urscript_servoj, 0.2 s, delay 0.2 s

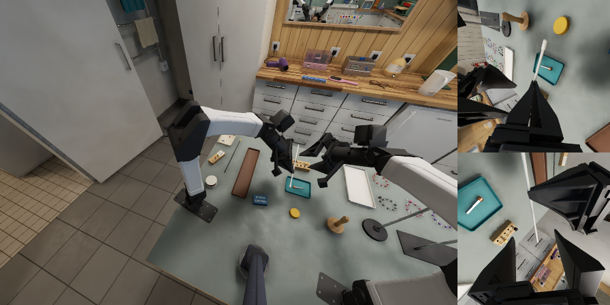R joints 25 3 107 26 61 38, 385 -34 166, 35 69 -63, -12 70 70, 75. L joints 32 3 111 31 62 52, 324 3 145, 19 -68 -71, -11 70 -70, 3. Camera -93 40 643, 56 34 -75, 51 -86 0
servoj([0.4307, 0.0579, 1.8603, 0.4608, 1.0666, 0.6696]) # right
rq_move(0) # right
servoj([0.5606, 0.0445, 1.9298, 0.5328, 1.0775, 0.9159]) # left
rq_move(246) # left

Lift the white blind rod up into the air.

servoj([0.4655, 0.1446, 1.8225, 0.4605, 1.0824, 0.7191]) # right
rq_move(15) # right
rq_move(255) # left
